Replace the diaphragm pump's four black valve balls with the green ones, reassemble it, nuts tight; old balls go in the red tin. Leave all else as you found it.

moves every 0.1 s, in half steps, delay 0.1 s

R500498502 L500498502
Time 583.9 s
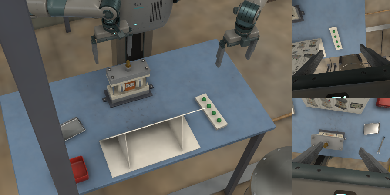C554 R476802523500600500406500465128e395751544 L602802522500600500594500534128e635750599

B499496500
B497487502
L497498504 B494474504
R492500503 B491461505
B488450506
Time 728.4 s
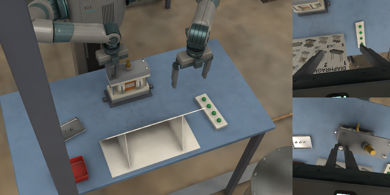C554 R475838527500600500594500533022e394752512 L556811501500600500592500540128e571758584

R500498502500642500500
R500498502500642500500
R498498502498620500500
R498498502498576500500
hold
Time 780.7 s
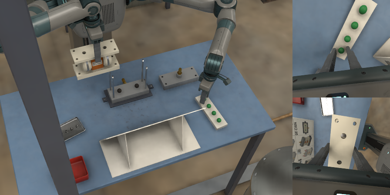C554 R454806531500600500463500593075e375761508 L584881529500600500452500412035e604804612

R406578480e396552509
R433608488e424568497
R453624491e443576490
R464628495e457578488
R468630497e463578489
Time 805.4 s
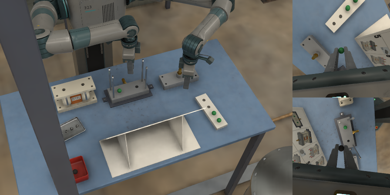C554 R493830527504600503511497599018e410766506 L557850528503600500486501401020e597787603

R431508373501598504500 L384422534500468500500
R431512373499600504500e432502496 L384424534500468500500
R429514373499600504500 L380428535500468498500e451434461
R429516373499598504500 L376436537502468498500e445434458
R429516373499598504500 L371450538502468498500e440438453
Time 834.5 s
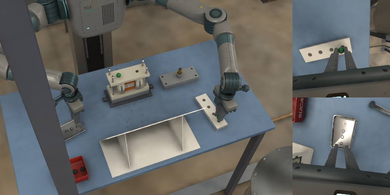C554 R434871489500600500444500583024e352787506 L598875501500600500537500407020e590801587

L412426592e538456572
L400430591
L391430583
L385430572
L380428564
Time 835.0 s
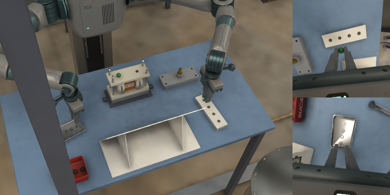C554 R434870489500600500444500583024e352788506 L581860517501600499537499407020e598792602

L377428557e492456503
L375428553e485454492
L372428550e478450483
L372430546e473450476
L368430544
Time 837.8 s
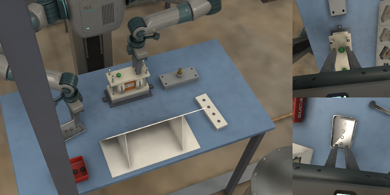C554 R434872489500600500444500583024e352788506 L501845544500600501537500407035e577771581

R501562504 L534414515
R502558502 L567432528e545480567
R502546502 L596462538500500500540e565502582
R502526502 L617500545500500500540e580528592
L620526548500500500540e583546595
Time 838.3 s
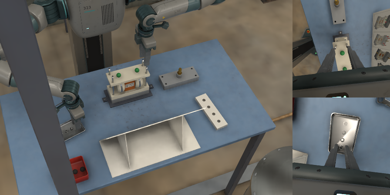C554 R434883489500600500444500583024e353794505 L512832547500600500537500407059e582766591

L619550545500500500525e578560592
L611562544e570564589
L607572542e564568588
R500498502 L603576541
L600576538
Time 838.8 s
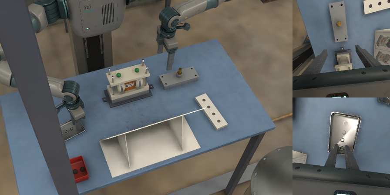C554 R434884489500600500444500583024e353795504 L536843556499600500537500407099e598777611

L594574538
L582564532
L569552528
L544534518
hold
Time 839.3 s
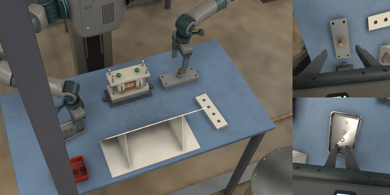C554 R434884489500600500444500583024e353795504 L553857563499600500537500407099e607790627

hold
R498498502500500500483
R500498502
R500498502
hold
L500498502
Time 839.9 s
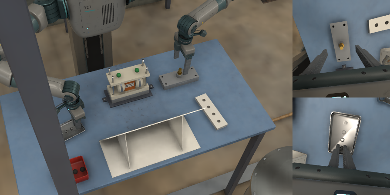C554 R434884489500600500444500583012e353795504 L555858563500600500537500407099e608791630

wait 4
R498500500
hold
hold
hold
L498518500
L498542500
L498572500e501526490
L500590502
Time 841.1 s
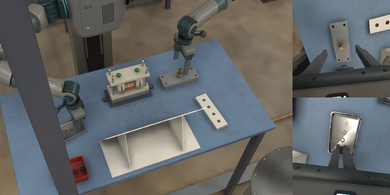C554 R434884489500600500444500583012e353795504 L555861563500600500537500407099e608793630

L500596502
L498594502
L498580502
L498562502
L500536502
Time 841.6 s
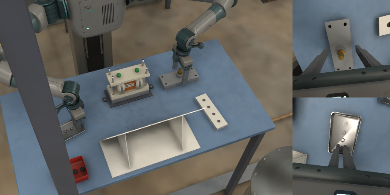C554 R434884489500600500444500583012e353795504 L555879563500600501537501407099e608800628

hold
L500504502
hold
hold
hold
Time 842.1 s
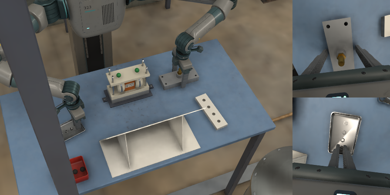C554 R434884489500600500444500583012e353795504 L555884563500600500537500407099e608803628

L498498502500502500460
L498498502500502500460
L498498502500500500466
L498498502500500500500
L498486502
L498464502
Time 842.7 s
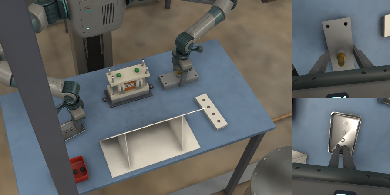C554 R434884489500600500444500583012e353795504 L555884563500600500536500407075e608803628

L496434499
L490406497e495452495
L481384493e492440489
L471370490e487432478
L465364489e482432471
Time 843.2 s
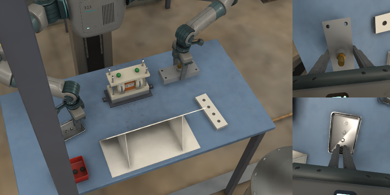C554 R434884489500600500444500583012e353795504 L553869562500600500536500407075e608797628

L463362489e478430469
L459362488e475426466
L456362486e471424464
L444370482e464424452
L427384475e456424439
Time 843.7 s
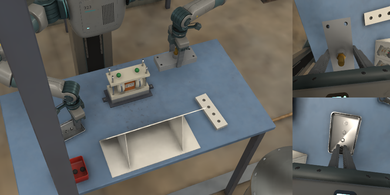C554 R434884489500600500444500583012e353795504 L546842559500600500536500407075e604782623

L408412469
L389446460
L375474456
L369490455e423462388
L365496454e417464391
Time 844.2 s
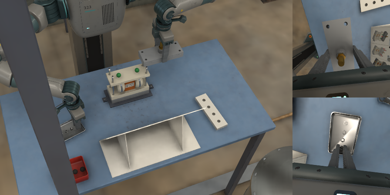C554 R434884489500600500444500583012e353795504 L526828552500600500536500407075e593769607

L367496455e410466394
L371498455e409472402
L381498459e411478413
L400502465e424488426
L423508475e439496443
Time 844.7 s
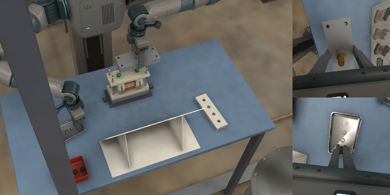C554 R434884489500600500444500583012e353795504 L500829542500600501536500407075e575762586

L448510484e461502460
Le479504479
L490502499
hold
hold
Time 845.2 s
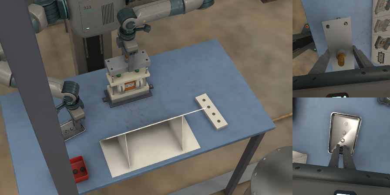C554 R434884489500600500444500583012e353795504 L491830539500600500536500407075e567761578

hold
hold
hold
L503496505
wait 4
L500506502
L500518502
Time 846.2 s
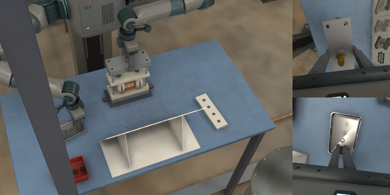C554 R434884489500600500444500583012e353795504 L491831539500600500536500407075e567761578

L500522502
L502520502
L502516502
L501516504
L499520504
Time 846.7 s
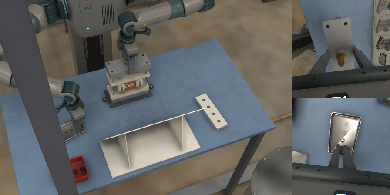C554 R434884489500600500444500583012e353795504 L491835539500600500536500407075e567764577

L499526504
L500534502
L502540502e501520490
L502538502
L502528502
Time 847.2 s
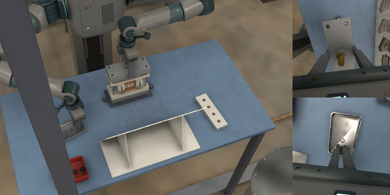C554 R434884489500600500444500583012e353795504 L491842539500600500536500407075e568767575

L499516504
hold
hold
hold
L502500502500500500523
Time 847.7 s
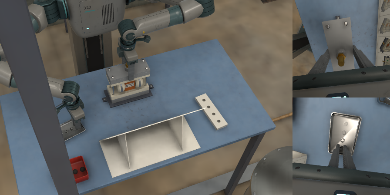C554 R434884489500600500444500583012e353795504 L491846539500600500536500407075e568769574

hold
hold
hold
R499494504500498500500 L499494504
R501472506500492500500 L499470504
R507444509500484500500e506470503 L499440504
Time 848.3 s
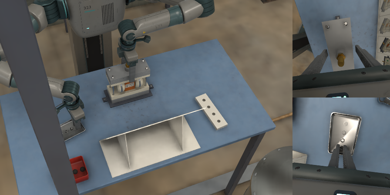C554 R434884489500600500444500583012e353795504 L491846539500600500536500407098e568769574

R521414519500472500500 L502406502
R538396534500460500500 L505386505
R552386546500450502500 L529382508e510450542
R561382553500446502500 L559396514
R564380558500444502500 L598430522
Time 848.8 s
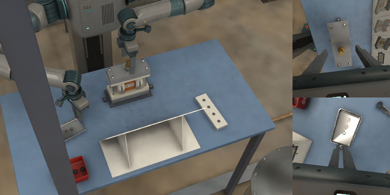C554 R439869493501600500428501570012e355786505 L492829539500600500536500407098e568761579

R568380558502442500500e559434500 L623464528
R568380558502442500500 L639488532
R566380558502442500500 L645500533e588536589
R566382560500444500500 L645504533e584540593
R566384562500444500500 L643510533e577544594
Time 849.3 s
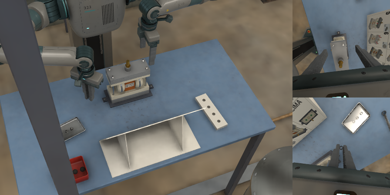C554 R452845504500600500407500536012e367773505 L515820544499600500536500407098e583762595

R572388565500442500500 L643514533e570548591
R577398570500442500500 L643518531e564550590
R588420575500442500500 L645518531
R595446584502444500500 L643520531
R602472589502444500500e620480507 L643520531
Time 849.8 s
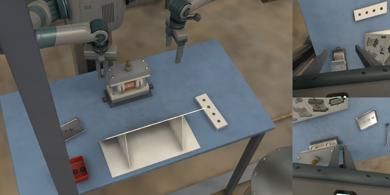C554 R467823517500600499400500496012e383761507 L545823550499600500536500407098e598772615

R606488594502442500500e626486510 L641520530
R607496596500442498500e629492514 L637518530
R607498598500442498500e631498519 L631516529
R607500596500444498500e632504523 L616514525
R604502594500444498500e629506529 L594512522
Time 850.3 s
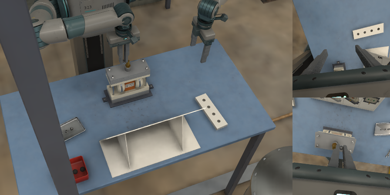C554 R489820536499600500410499457012e408757510 L574827556499600500536501407098e606782632

R591512582500450498500e615514527 L561508513
R575526567500456498500e596522522
R548538545500468498500
R525540526500480498500 L498496500
R508530511500490498500
